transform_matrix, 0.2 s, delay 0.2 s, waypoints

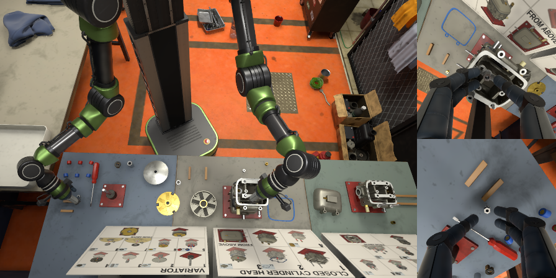R 324 -618 51, 0 0 -100, -94 -33 0, 25, tips 0 -22 145, 12 20 147, -12 20 147. L 702 17 249, 0 0 -100, 3 -100 0, 21, tips 0 20 145, 12 -19 147, -12 -18 146. Base. Camera 740 -253 1080, -34 23 -91, 48 88 4
right matrix: 0.329 -0.944 0.001 0.324 -0.944 -0.329 0.002 -0.618 -0.001 -0.002 -1.000 0.051; gripper: 0.025; thumb: 0.000 -0.022 0.145; index: 0.012 0.020 0.147; middle: -0.012 0.020 0.147
left matrix: 1.000 0.027 0.001 0.702 0.027 -1.000 0.001 0.017 0.001 -0.001 -1.000 0.249; gripper: 0.021; thumb: 0.000 0.020 0.145; index: 0.012 -0.019 0.147; middle: -0.012 -0.018 0.146
base: 0.000 0.000 0.000

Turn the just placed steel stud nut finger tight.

right matrix: 0.328 -0.945 0.003 0.324 -0.945 -0.328 -0.002 -0.618 0.003 -0.002 -1.000 0.050; thumb: 0.000 -0.022 0.146; index: 0.012 0.021 0.147; middle: -0.012 0.021 0.147
left matrix: 1.000 0.022 0.002 0.703 0.022 -1.000 0.001 0.017 0.002 -0.001 -1.000 0.249; gripper: 0.011; thumb: 0.000 0.015 0.145; index: 0.012 -0.013 0.146; middle: -0.012 -0.014 0.146
